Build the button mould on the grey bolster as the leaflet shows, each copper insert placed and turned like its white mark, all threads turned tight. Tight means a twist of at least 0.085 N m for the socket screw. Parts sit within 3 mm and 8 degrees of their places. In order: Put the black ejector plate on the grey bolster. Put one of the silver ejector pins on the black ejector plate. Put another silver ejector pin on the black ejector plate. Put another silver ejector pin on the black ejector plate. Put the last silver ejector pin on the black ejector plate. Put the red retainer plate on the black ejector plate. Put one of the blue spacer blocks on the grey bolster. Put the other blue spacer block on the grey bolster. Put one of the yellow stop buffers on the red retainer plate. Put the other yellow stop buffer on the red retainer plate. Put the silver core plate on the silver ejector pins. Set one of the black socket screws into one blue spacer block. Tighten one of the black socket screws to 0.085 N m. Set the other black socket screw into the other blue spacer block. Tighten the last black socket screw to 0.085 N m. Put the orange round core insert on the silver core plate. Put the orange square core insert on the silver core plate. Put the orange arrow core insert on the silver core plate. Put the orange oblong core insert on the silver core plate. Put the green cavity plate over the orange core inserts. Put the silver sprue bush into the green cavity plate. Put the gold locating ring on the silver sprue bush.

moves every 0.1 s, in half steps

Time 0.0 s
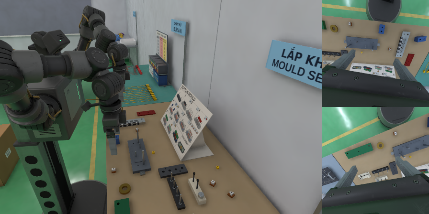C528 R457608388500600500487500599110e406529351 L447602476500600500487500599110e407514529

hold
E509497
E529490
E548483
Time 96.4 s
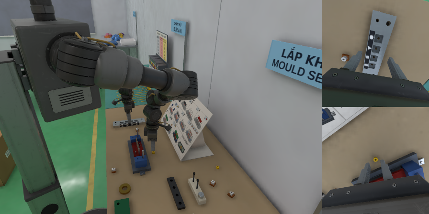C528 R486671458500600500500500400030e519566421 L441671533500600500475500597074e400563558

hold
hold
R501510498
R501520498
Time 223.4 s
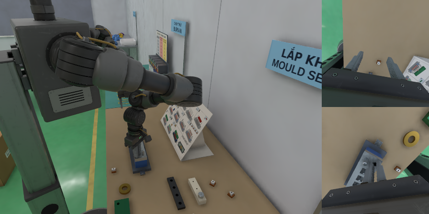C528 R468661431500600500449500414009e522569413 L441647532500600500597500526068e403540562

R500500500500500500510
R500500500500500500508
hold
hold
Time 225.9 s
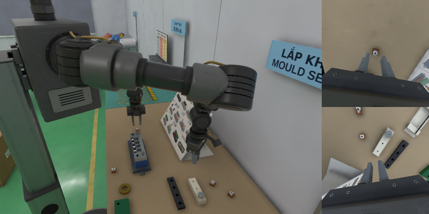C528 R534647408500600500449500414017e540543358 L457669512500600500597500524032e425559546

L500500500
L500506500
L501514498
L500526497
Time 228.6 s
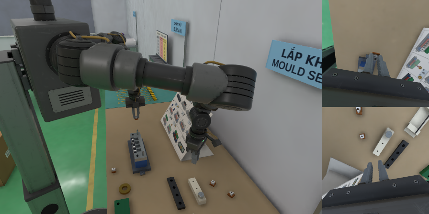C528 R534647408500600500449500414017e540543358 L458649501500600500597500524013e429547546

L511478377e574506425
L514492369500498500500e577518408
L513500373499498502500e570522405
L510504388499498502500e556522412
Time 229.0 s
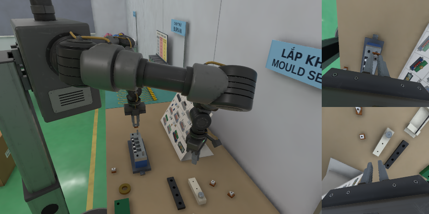C528 R534648408500600500449500414017e540543358 L461648475499600500597500525013e444550529

L507516419498498499500e537522433
L503532448e519528454
L500536476e504532474
L500530493
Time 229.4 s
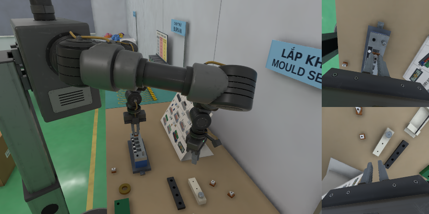C528 R534647408500600500449500414017e540543358 L462654465500600500597500526013e450556518

L500518500
hold
hold
hold
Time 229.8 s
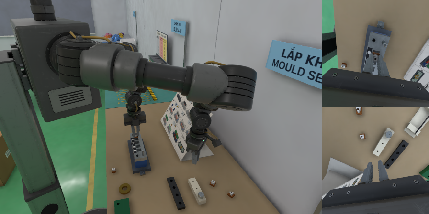C528 R534647408500600500449500414017e540543358 L462655465500600500597500526013e449558517

L500500500
L500504500502498501500
L500506500503498502500
L500508500504498505500
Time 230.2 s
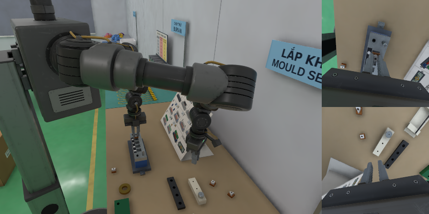C528 R534647408500600500449500414017e540543358 L462656465499600501596501527013e450558516

L500510500504500508500
L499510502504500508500
L497508500504500505500
L497508500
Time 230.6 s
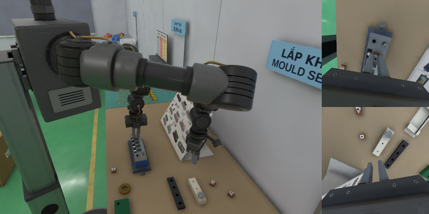C528 R534647408500600500449500414017e540543358 L462658465494600504596504527013e451559513

L500506500
L503504500
L504500498
L504500495
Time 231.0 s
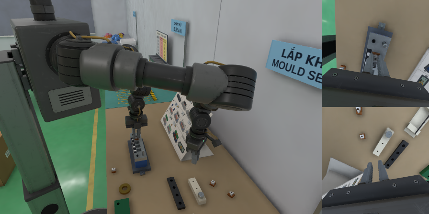C528 R534647408500600500449500414017e540543358 L463659465494600504596505527013e451560513

L504502495498500499500
L504502498496500495500
L501504498496500492500
L500506500496500492500
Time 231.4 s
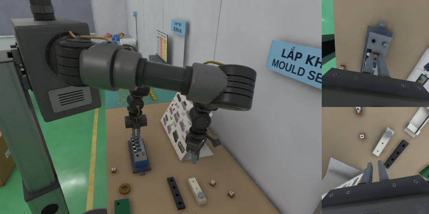C528 R534647408500600500449500414017e540543358 L463659465497600502596502527013e450560514

L500508500496500495500
L500508500498500496500
L499506502
L499502502498500499500
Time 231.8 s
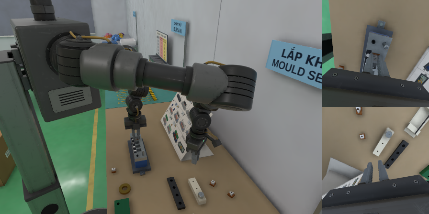C528 R534647408500600500449500414017e540543358 L463661465500600501596500527013e449561515

hold
hold
hold
L500500500500498500513
hold
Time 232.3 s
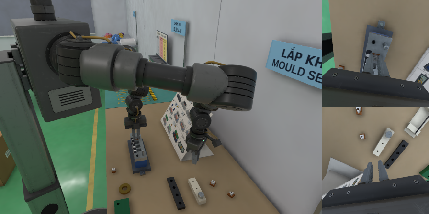C528 R534647408500600500449500414017e540543358 L463661465500600500596500527013e448561516

hold
hold
hold
L498500499
R508500499500502500514 L498492499
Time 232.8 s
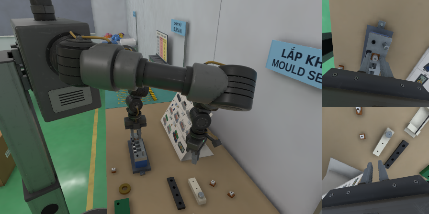C528 R534647408500600500449500414017e540543358 L463661465500600500596500527026e448562516

R524502498500504500500 L500478500
R551508495500508500500 L496462505
R579516493500510500500 L488452513
R588530492500512500500 L472456532
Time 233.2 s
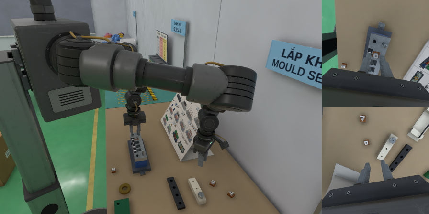C528 R544649407500600500444500417031e540544358 L461654466500600500596500528026e449557519

R575548493500512500500e499522522 L450470555e474470560
R550564497501508498500e497534528 L432486576
R526574499501504498500 L416492592
R507568500 L411494598
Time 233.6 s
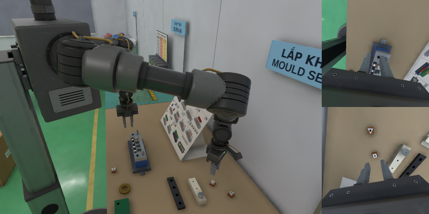C528 R556662406500600500439500420031e539551363 L448649481500600500596500527026e439552534

R500550500 L409494597
R499528502 L409494597
R498512499 L410494596e386480588
L419494587
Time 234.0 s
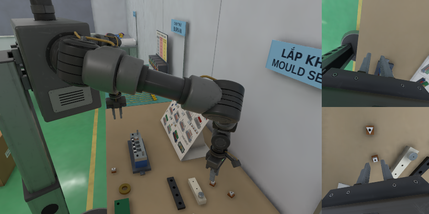C528 R556669406500600500439500420031e538556366 L429648501500600500596500527026e417550554

L431494574
L450496555
L467498535
L481498519
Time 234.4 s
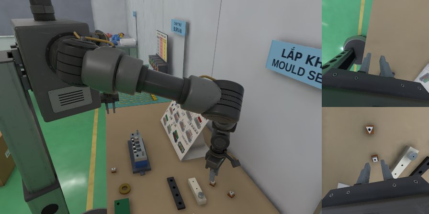C528 R556669406500600500439500420031e538556365 L418647513500600500596500527026e399547563

hold
hold
hold
R500508500
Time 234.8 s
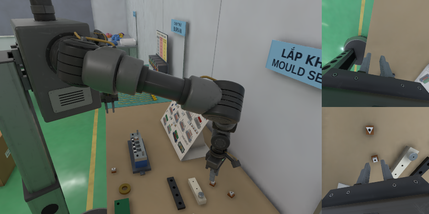C528 R556669406500600500439500420031e538556365 L417647514500600500596500527026e397547563

R502518501
R500532503500498500500
R500538500
R498534499
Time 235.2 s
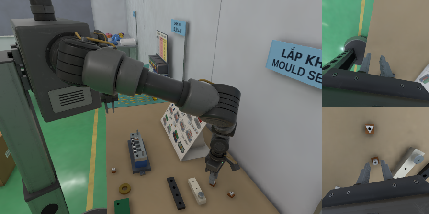C528 R556675406500600500440500420031e537560368 L417647514500600500596500527026e397547563

R500522500 L500500500
hold
hold
hold
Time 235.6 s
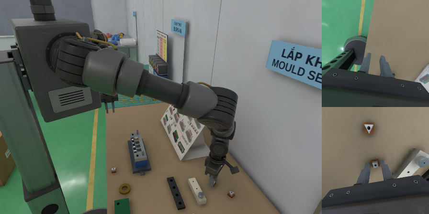C528 R556678406500600500440500420031e536562369 L417647514500600500596500527026e397547563

R500500500500500500469
hold
hold
hold
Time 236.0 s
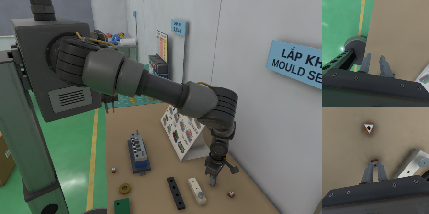C528 R556678406500600500440500420014e536562369 L417647514500600500596500527026e397547563

hold
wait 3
R500484500
R500462500
R500428500
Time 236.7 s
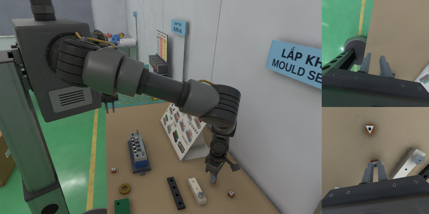C528 R556673406500600500440500420014e537560367 L417647514500600500596500527026e397547563

R494402501e518428471
R482394507500496500500e516424472
R465402517499490502500
R442426529499482502500
